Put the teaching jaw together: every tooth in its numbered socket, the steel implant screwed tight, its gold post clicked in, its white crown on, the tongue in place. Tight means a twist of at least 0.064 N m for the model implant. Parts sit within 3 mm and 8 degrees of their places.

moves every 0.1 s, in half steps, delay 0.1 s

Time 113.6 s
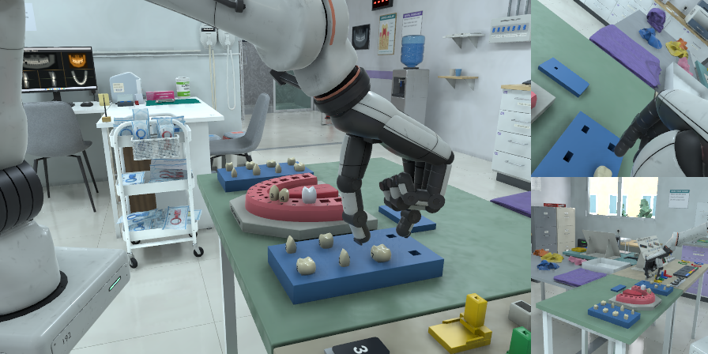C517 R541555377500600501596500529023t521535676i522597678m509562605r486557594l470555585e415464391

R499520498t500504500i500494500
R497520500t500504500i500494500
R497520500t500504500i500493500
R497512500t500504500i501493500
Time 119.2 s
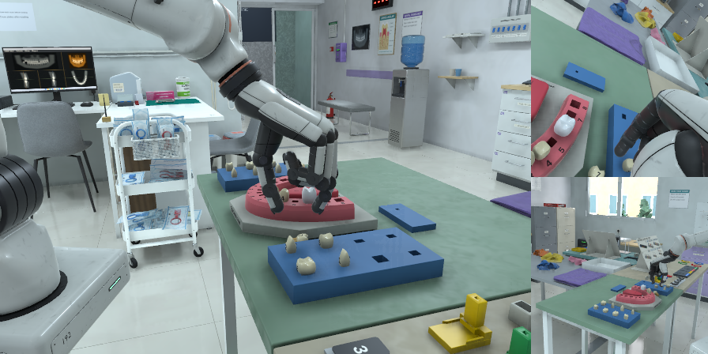C517 R512553398500600501600500494025t521534677i521598678m509562605r486557594l470556584e380461399

R494542502499500486500
R493548501499502486500
R493544501499502488500
R497536500499500493500
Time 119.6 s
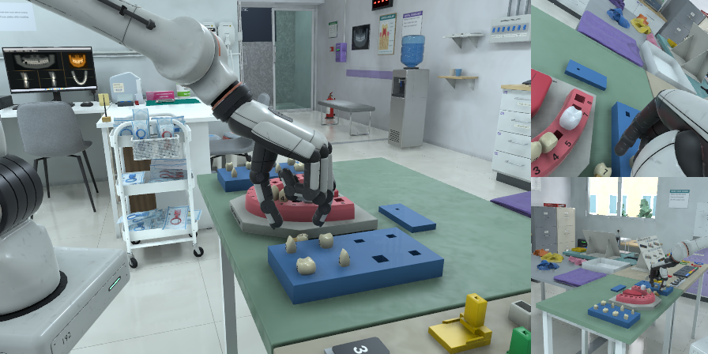C517 R512560399507600500600493493027t521532677i522600678m509562605r486557594l470556584e378461399

R497528500
R499522498
R499516498
R499508498
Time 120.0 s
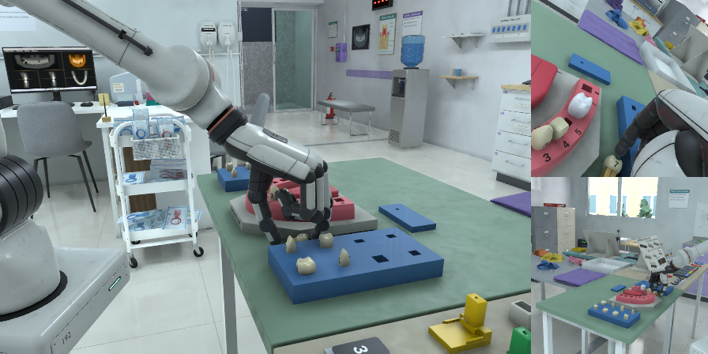C517 R512567399510599500599490493027t521532677i522600678m509562605r486557594l470556584e380461399

hold
hold
Rt500506500i500494500
hold
Ri500494500
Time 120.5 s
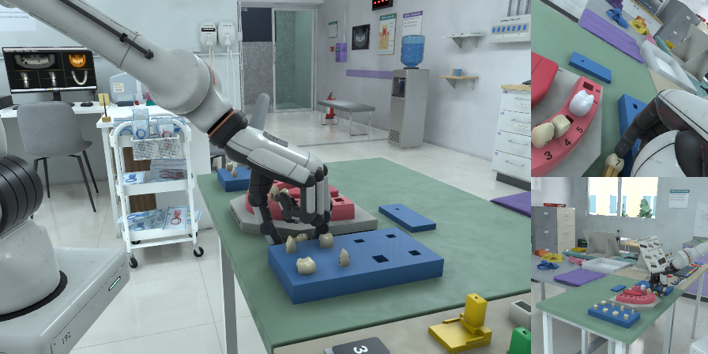C517 R512568399510600500599490493023t521535677i522597678m509562605r486557594l470556584e380461399

Rt500504500i500494500
Rt500504500i500497500
Rt500501500i500497499
Rt500505499i500493498m500500499r500500499l500500499
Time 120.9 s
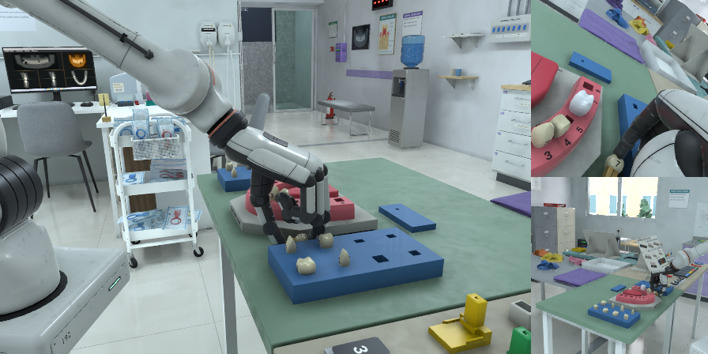C517 R512568399510599500599490493018t521538677i522594679m509562605r486557594l470556584e380461399

Rt500506498i500492498m500500496r500501496l501501497
Rt500507498m500500495r500500496l501500496
Rm500500495r500500496l501501496
R499496498m500500496r500501497l500501497
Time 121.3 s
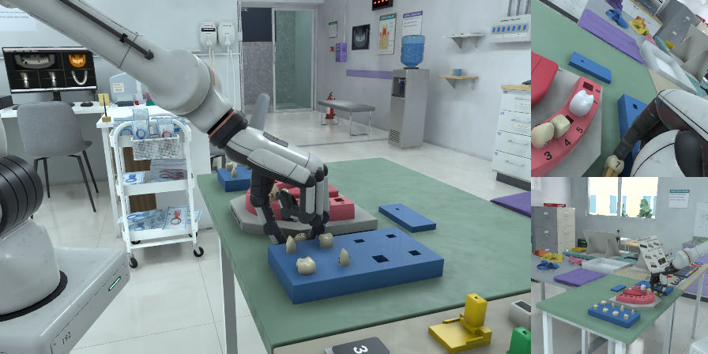C517 R512568399510599500599490493017t521539676i521592678m509562601r486557590l470556581e380461399

R499488498r500501497
R499476498
R500466500m500500499r500501499
R500456500i500497499l500500499
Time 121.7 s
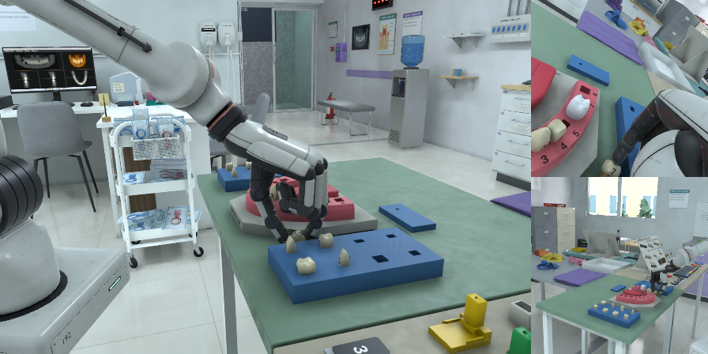C517 R512565399510599500599490493009t521544675i522587677m509562597r486558587l470557579e379461399

R500450500t500502500i500497499m500500499r500501498
R499460498500500500500t500497502i500503502m499500509r500499507l501498506
R500480500t500500502i500501502
Rt500502501i500499501
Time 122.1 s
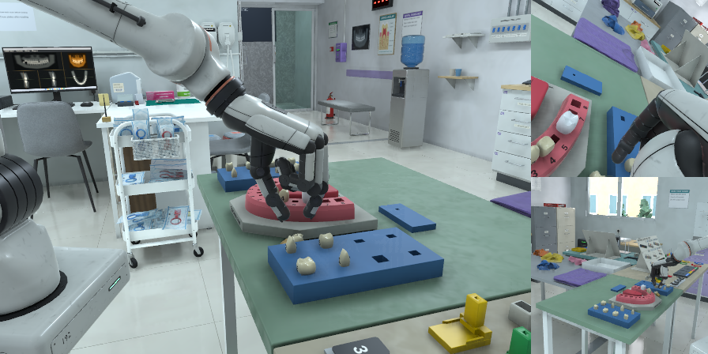C517 R512556399511599500599489493010t521543676i522588678m509561602r486558590l470556582e374462399

Rt500506500i500494500
Rt500506500i500495500
Rt500505500i501495500
Rt500505500i501494500
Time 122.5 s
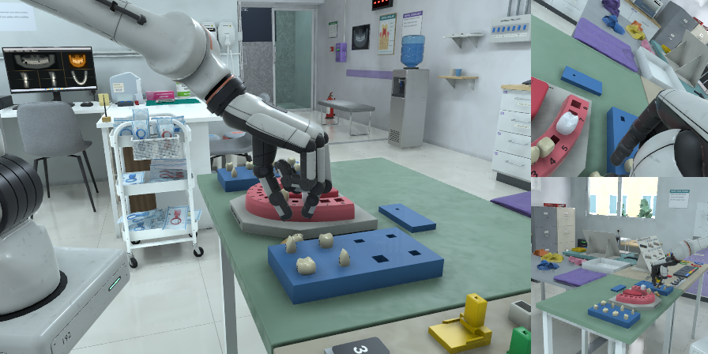C517 R512556399510599500599490493001t522550677i523582678m508562606r486557593l470555584e374462399

Rt500505500i501494500
Rt499505500i500494500
R500500500500502500500t500505500
R500500500501512502500
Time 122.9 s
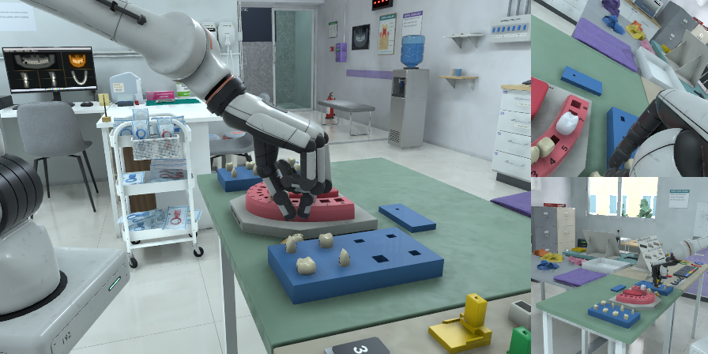C517 R512556399510599500599490493000t521555677i523576679m508562606r486557593l470555584e374462399

R503500500504524502500t500506498i501493498m500500498r500500499l500500499
R504500502504530502500t501508497i502491497m501500496r500500497l500501497
R506500501501532502500t500504499i501496499m501500495r500500496l501500496
R506502501502538503500i500496499m500500496r500500496l501501497
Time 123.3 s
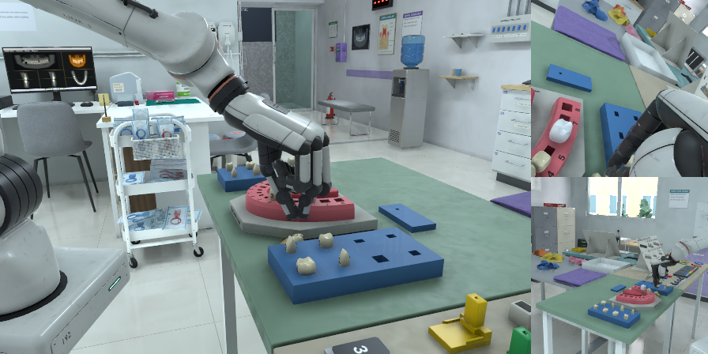C517 R513556399509600500596491475000t521557677i524574679m509562603r486557591l470556582e376461398

R507502502504548505500t500505499m500500496r500501497l500501497
R508502501502556503500t500503499i500497499m500500498l500501499
R511502501501562504500t500502499m500500501r500500501l500500501
R511502501502566506500i501497499
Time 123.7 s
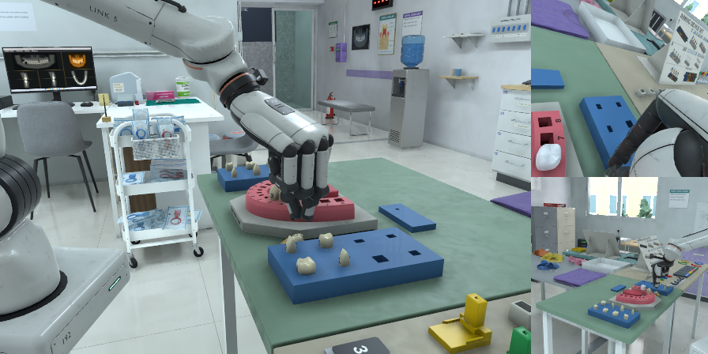C517 R514557399507600500580495440000t521557677i523575679m509562599r486558588l470557579e382461397

R512504503502568506500t501504499i501496499
R512504503502570506500m500500499r499500499l500500499
R511506504502570509500m500500498r499501498
R511510504502570509500t500502499i500497499
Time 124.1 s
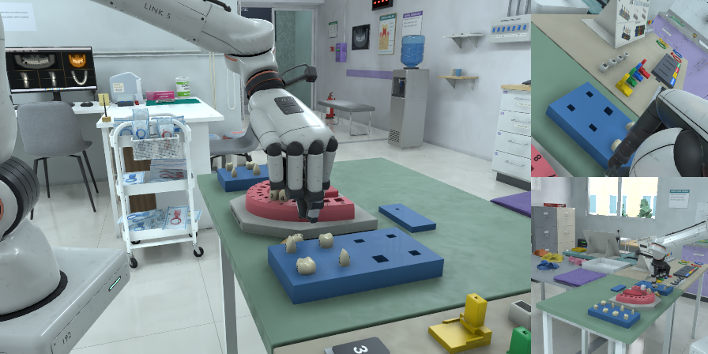C517 R517557400504600500540498408000t521557677i524574679m509562600r486558588l469556580e399461401

R511522504501564507500m500500501r500500501l501500500
R510528503501552504500m500500502l501500501
R504520502501528504500
R500506500500508503500m500500501r500500501
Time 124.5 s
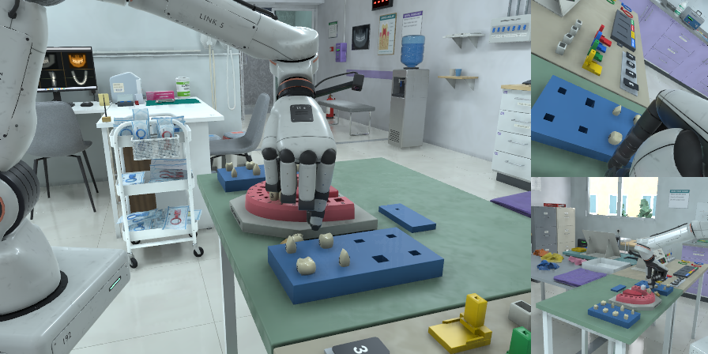C517 R519561401501600500498500400000t521555677i524573678m509562600r486558589l470556580e418465406

Rl500500501
Ri501500500
hold
Rt500503499
Rm500500501
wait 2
Ri500501500
hold
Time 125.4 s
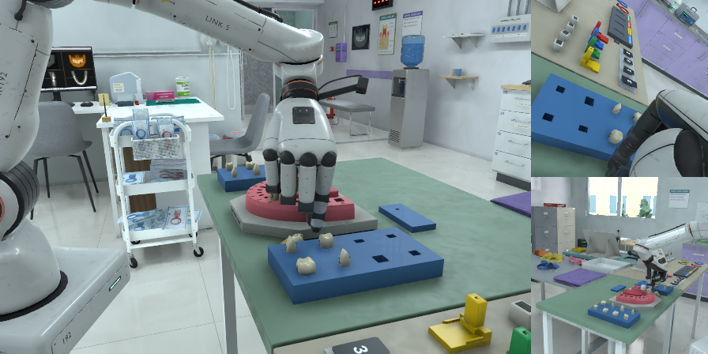C517 R519562401500600500497500400000t521555677i525572678m509562602r486558590l469556581e420466407

Rt500503499r500500501
Rt500503499i499502500m500500501l501499501
hold
Ri500502500
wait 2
Rt500503498i500503500
hold
Rt500504498i500502500m500500499
Rt500505499m500500498r500500498l500501498
R498508497m500500496r500500497l500501497
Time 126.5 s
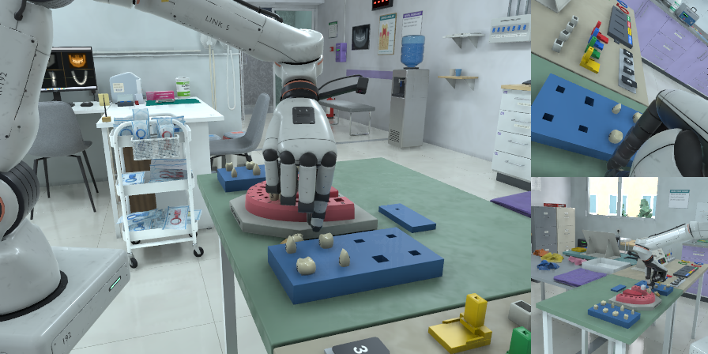C517 R519562401500600500497500400000t521553676i525571678m509562602r486558590l470556582e420466407

R497524492r500501497
R494532492m500500497r500501498l501501498
R492526496502502499500t500504498
R488512497
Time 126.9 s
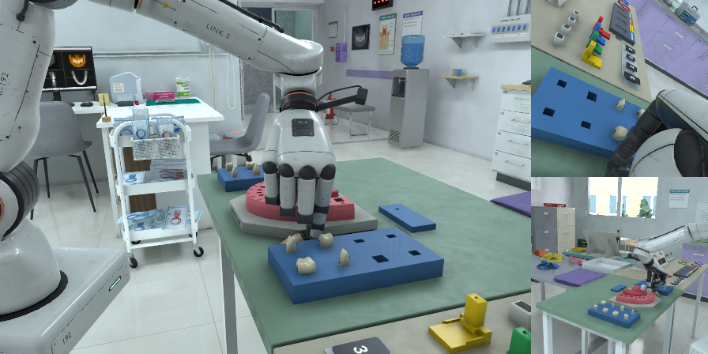C517 R519567400500600500497500400000t521554677i525571678m509562598r486559587l470557579e421466407

R481504495500504500500i500503500r500500499
R476498496500506500500
R476498498500506500500
R476498498500508500500t500507498i500500499
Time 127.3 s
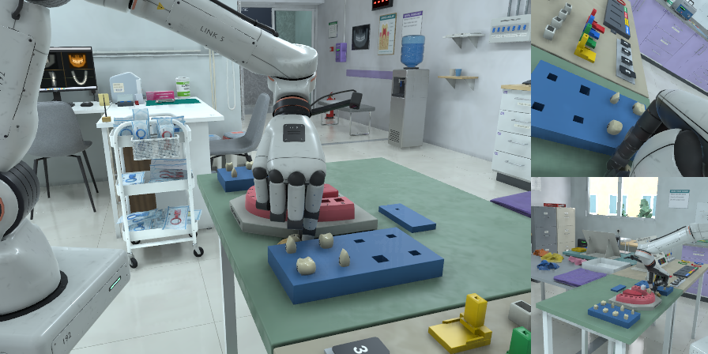C517 R515568399500600500493500400000t521553676i525571678m509562597r486559586l470557578e419466406

R476498498500508500500t500512497i500495498m500500498r500500498l500500498
R474500500501508502500m500500496r500501496l500501497
R474498500501508502500t501509498i500499499m500500496l500501497
R476498501500510500500t501509498m500501497r499501497l500501498
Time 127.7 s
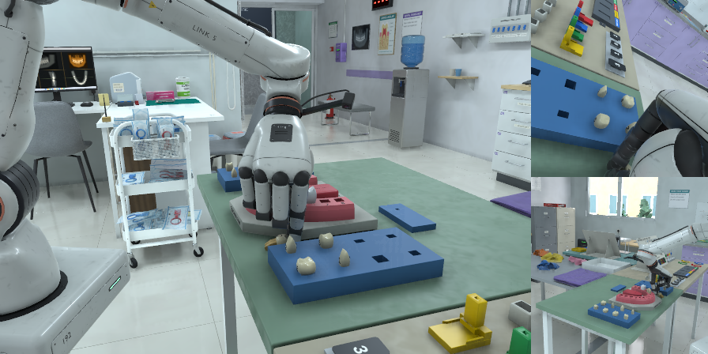C517 R510568399500600500487501401000t521554676i525570677m509562594r486559583l469558576e417465406

R474498502498510501500t501511498i500497499m500501497r499501498l500501498
R474500502500510503500t501512497i500496498r499501498
R476500501501510502500t501510498i500497499r500501499
R483498501t501507499i500499500m500500503r500499502l501499502
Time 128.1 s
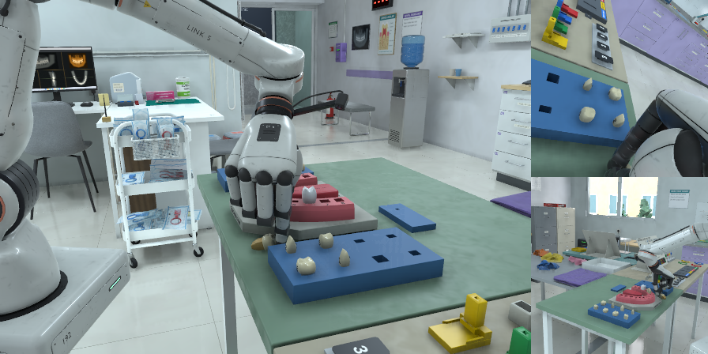C517 R504568400500600500480500402000t521555677i524571678m509563591r485560581l469559574e415464406

R492498499500502500500m500499506r500499505l501498504
R500490497t501505499i500499500m500499508r500498506l501498506
R508474497t501508498i501495498m500499505
R509472498i501494498
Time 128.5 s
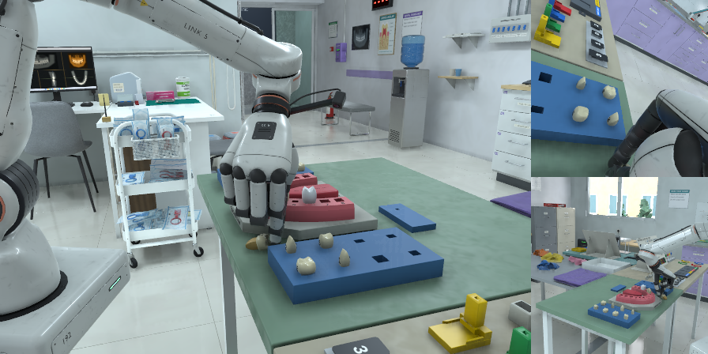C517 R503566400500600500478500402000t521557677i524574679m509562598r486558587l469557579e414464405

Rt502511497i502490497m500500499r500500499l501500499
Rt501505498i500494498m500500496r500501496l501501497
Rt501501499i500497499m500501497r500501497
Rt501501499i500499500m500500502r500500502l500499501
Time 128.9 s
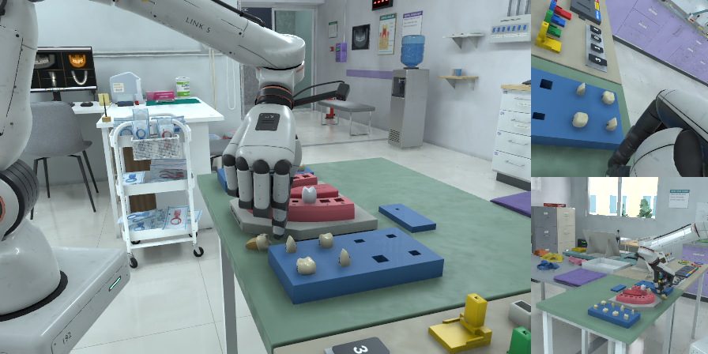C517 R504564400500600500478500402000t520557677i524573678m509562596r486559585l470558577e414464405

Rt501502499i500502500m500500506r500499505l500498504
Rt501505498i501499499r500499505l500499504
R499498498t501505499i501497499m500500502l501500502
R498488497501500504500t501500500i500501500m500500501l501500501
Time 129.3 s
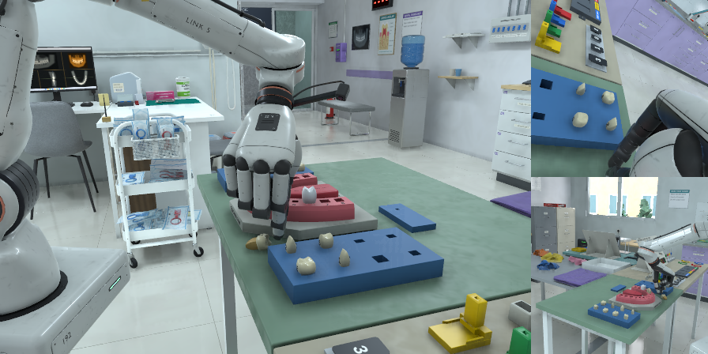C517 R504564400500600500478500402000t521557676i524575678m509562601r486557590l469556581e414464405

R498478497502502509500t500489500i498511501m500500503r500500502l501500502
R498482497504502515500t501484500i498518500m500500504r500500503l500500503
R495492496507502522500t500484500i498518500r500500503
R495498496507502525500i499509499
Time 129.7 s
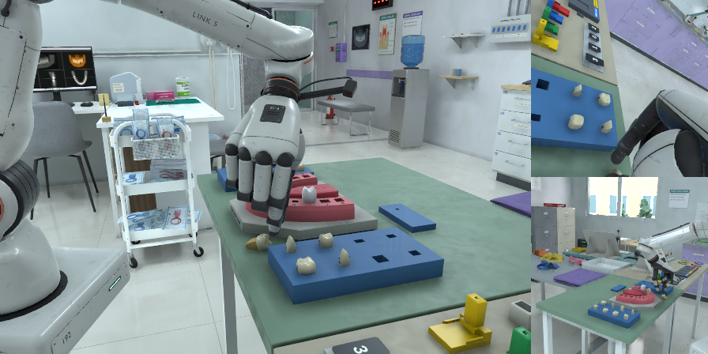C517 R503561400491600502477500403009t521545676i522589679m509562605r486557593l470556584e416464405

R496500495507502525500
R496502495507502525500t500499500
R495504496507502525500
R494504495506500524500
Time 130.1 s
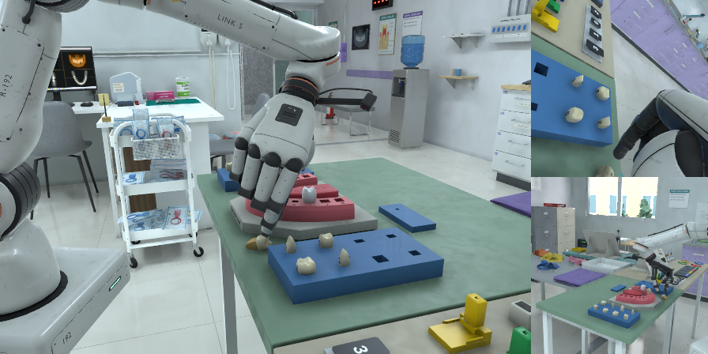C517 R502561399473596508476501403018t521539676i522594678m509562605r486557593l470556584e424468406

R494504495506500524500
R494502495505502526500
R495504496506502524500
R496502498504502515500t500501500
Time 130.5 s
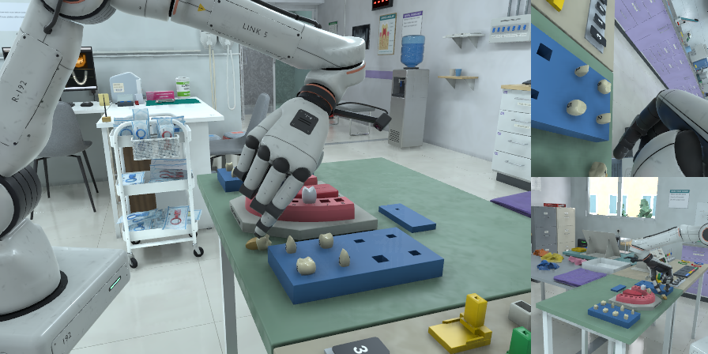C517 R500561399456589512475500403018t521539676i522594678m509562605r486557594l470556584e433472406

hold
hold
hold
R499512498500498500500
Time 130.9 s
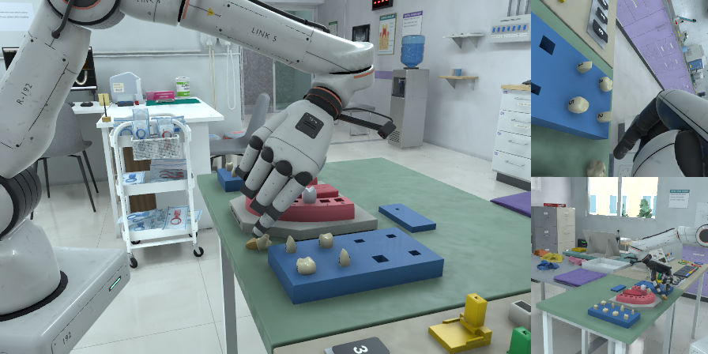C517 R500561399452587513474500403017t521540676i522594678m509562605r486557594l470556584e437474406

R499524498500496500500
R498526501500496500500
R497522502
R497518500
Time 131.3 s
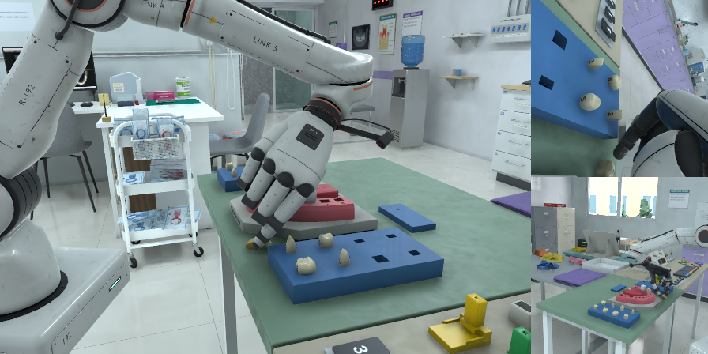C517 R500566399451586512476500403017t521540676i522594678m509562605r486557594l470556584e438475407

R497514500
hold
hold
hold
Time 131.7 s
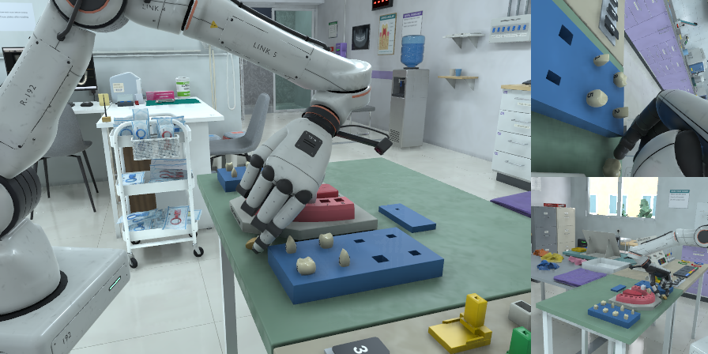C517 R499568399452587512476500403017t521540676i521593678m509562605r486557594l470556584e438475407

R499502496t500502500i500499500
Rt500504500i501497500m499500500
hold
Rt500504500i501497500
Rt500503500i501497500
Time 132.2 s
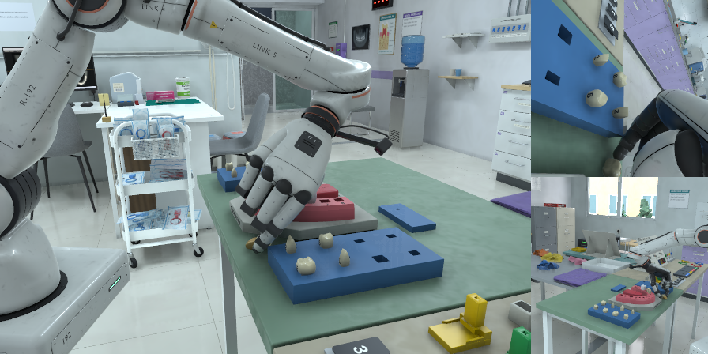C517 R499568399452587512476499403012t521544676i522591678m508562605r486557594l470556584e438475407

Rt500503500
Rt500501500
Rt500507498i501494498m500500497r500500497l501500498
Rt501512496i502489496m500500495r500500496l501500496
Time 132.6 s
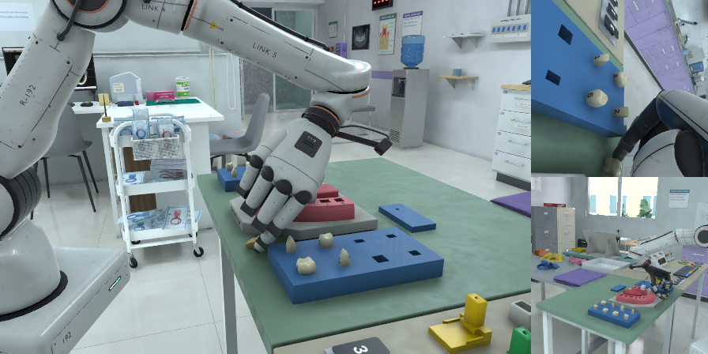C517 R499568399452587512476500403009t521545677i522589678m508562605r486557593l470556584e438475407

Rt502514496i502488496r500500496
R500498497i502488497m501500495r500500496l501501496
R500490497m501500496r500500496l501501496
R499478496t501514496i501489497m500500496r500501496
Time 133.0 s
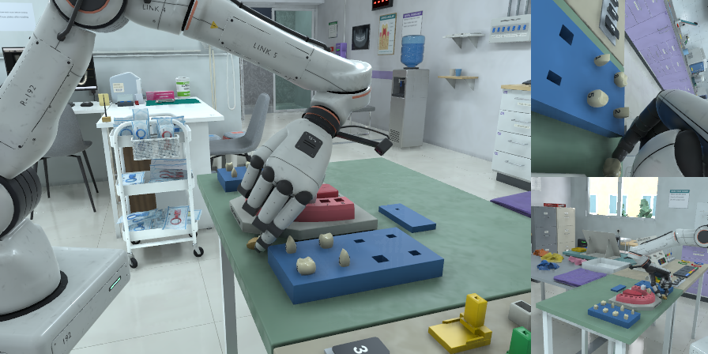C517 R500568399452587512476500403008t522546676i523587677m509562599r486557588l470557579e438475407

R498462497t501511497i501490497m500500496r500501496l500501497
R497448500t500507498i500495498m500500496r499501496l500501497
R497442500t500505499i500496499m500500496r499501496l500501497
R497444500t501507499i501494499m500500496l500501497
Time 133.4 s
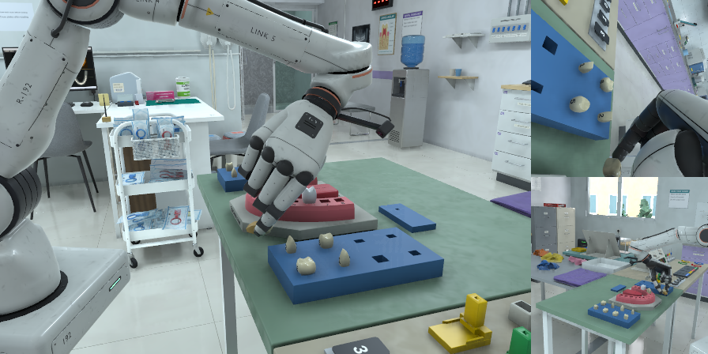C517 R500560399452587512476500403008t521546676i522588677m509563594r486558583l470558575e436474406

R499464498t501508498i501492498m500501496r500502498l500501498
Rt501510497i501490497
Rt501511497i501489497r500502499
R497500500t501506498i501494498r499502499l500500499
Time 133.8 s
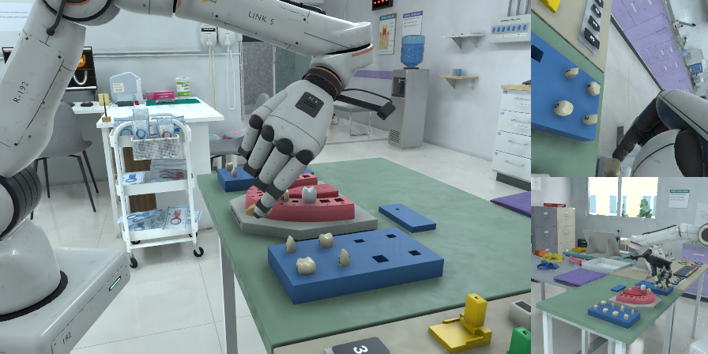C517 R500554399452587512476500403008t522546676i522588678m510564589r486560580l469559573e435473406

Rt501505499i501496499
Rl501500500
R500480497505490496500t500505499m500500501l501500501
R505450494513476490500i500495499r500500501
R512440486517472479500t500506498i500494498
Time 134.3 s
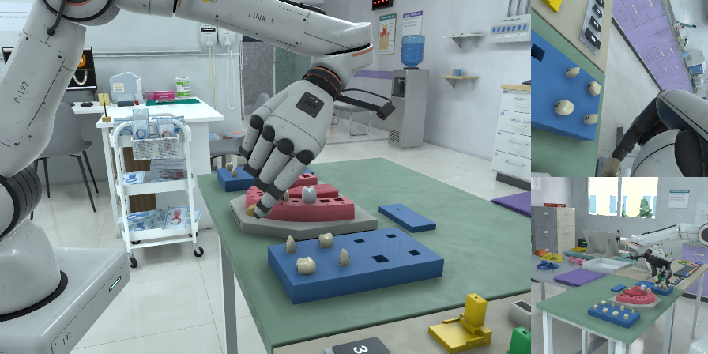C517 R500553399452587512479502402009t522546676i522589678m510564589r485561580l469559572e434472406

R526460475515478463500t501507498i501492498
R538478468513484452500t501509498i502491498m500500499r500500499
R543488467511486446500t501510497i502490497
R544494466509488443500t501512497i502488497l500500499
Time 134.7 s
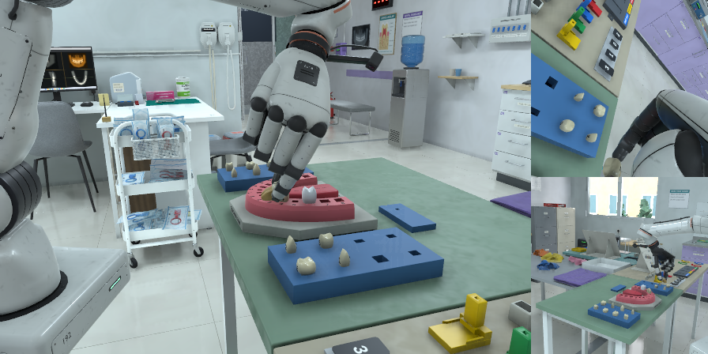C517 R507544395471594515499515401008t522546676i522588678m510563590r486561580l469559573e419465402

R544496466507490441500t501513496i501487496
R545496463506490442500
R543498464504490444500i502487496
R544502466503490442500
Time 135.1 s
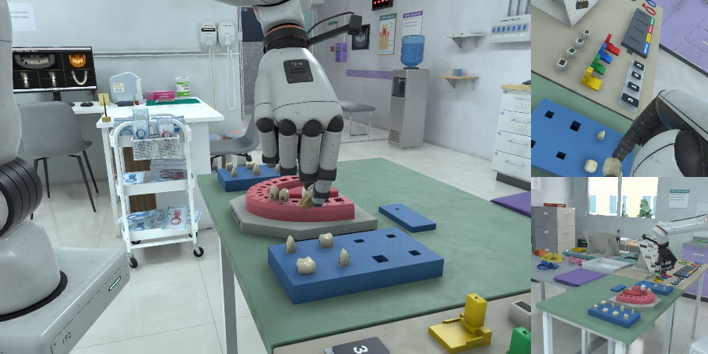C517 R519544387508598520515518403008t522547676i522588678m510563589r486561580l468559572e402461399

R543502467500492442500
R541502465500492444500
R538508468499494447500
R528518478499496460500
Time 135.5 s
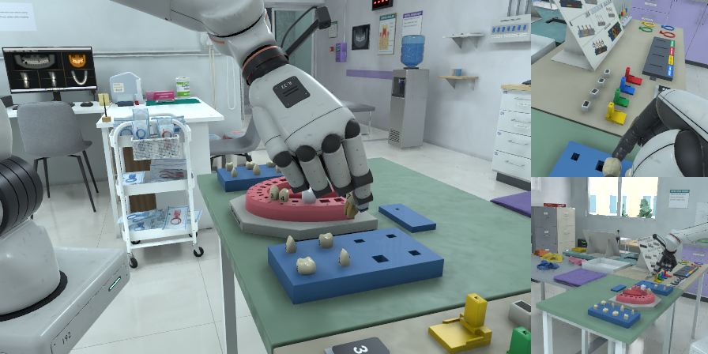C517 R531544380544587523529511405008t522547676i522588678m510563589r486561580l468559572e389460398

R517526489499498473500
R513530487498500478500
R508536491501500484500
R503544498501500492500
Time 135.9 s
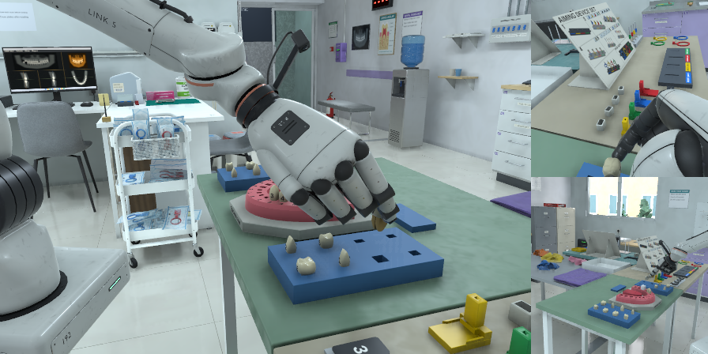C517 R538548376562575524534503406008t522547676i522588678m510563589r486561580l468559572e389460398

R500542500
hold
R499504498
Rt501509498i501491498m500501500
